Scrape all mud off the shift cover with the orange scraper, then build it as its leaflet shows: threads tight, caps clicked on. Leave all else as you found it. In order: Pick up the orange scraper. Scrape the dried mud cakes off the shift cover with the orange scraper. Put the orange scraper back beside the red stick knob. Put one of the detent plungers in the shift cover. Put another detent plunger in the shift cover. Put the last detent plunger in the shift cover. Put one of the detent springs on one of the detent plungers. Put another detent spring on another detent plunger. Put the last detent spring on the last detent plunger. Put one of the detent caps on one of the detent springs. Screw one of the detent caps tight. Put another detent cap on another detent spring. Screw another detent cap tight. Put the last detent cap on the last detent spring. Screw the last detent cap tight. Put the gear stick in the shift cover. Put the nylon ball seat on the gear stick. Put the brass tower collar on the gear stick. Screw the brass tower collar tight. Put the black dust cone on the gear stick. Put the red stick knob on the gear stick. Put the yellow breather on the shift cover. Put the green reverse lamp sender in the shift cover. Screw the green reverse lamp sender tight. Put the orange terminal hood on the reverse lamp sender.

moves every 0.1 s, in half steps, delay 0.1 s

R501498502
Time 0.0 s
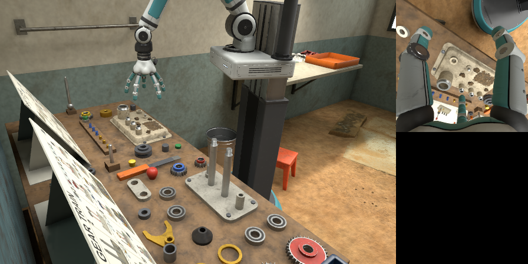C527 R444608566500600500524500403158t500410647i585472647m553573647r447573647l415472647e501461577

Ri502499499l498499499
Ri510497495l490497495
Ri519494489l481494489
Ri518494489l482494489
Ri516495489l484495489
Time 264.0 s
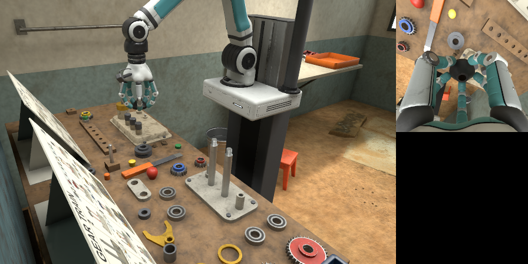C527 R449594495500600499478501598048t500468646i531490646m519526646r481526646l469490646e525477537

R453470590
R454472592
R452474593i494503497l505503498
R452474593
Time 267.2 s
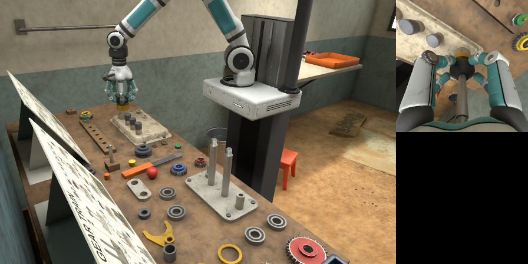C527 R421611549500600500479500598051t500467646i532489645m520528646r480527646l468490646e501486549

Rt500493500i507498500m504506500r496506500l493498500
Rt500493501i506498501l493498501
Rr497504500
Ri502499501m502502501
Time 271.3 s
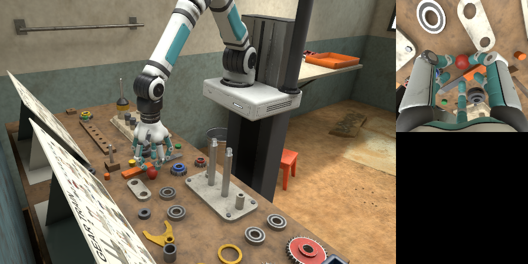C527 R468627446500600501440500580053t500465646i533489647m520528647r480528647l468489647e512494504

hold
R501498504
R499502504
R495514504
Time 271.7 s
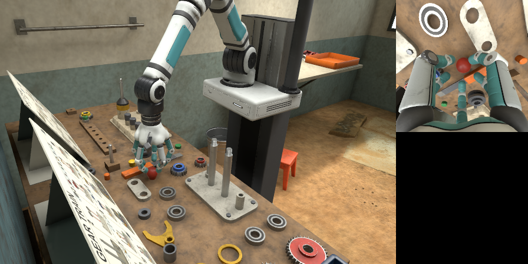C527 R468628445500600500439500579053t500465646i533489647m520528647r480528647l468489647e512494504

R493528505
R496532506
R499530504t500501500i498501500m499498500r501498500l502501500
R501516502t500504500i495502500m497495500r503495500l505502500
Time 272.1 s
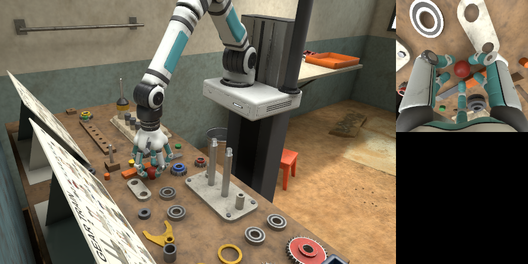C527 R467632445500600500439500579053t500465646i533489647m520528647r480528647l468489647e510497502

Rt500508500i492503500m495493500r505493500l508503500
Rt500510501i490503500m494491500r506491500l510504500
Rt500510501i495502500m497495500r503495500l505502500
Rt500504500i494502500m496495500r503495500l506502500
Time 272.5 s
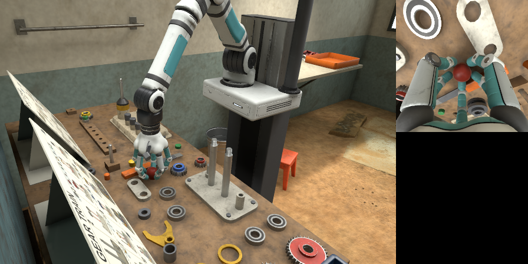C527 R467636445500600500439500579039t500472647i526492647m516522647r484522647l474492647e509498501

Rt500504498i494502497m496495497r504495497l506502497
Rt500511494i483505491m489485491r511486491l517505491
Rt500518489i475508484m484478484r516479484l525508484
Rt500520489i473509483m483477483r517477483l527509483
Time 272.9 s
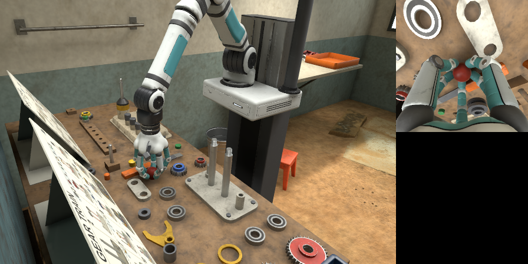C527 R467636445500600500439500579033t500475647i523493647m514520647r486520647l477493647e509498501

Rt500520488i472509482m482476481r517477482l528509482
R499498504r517476482
hold
hold
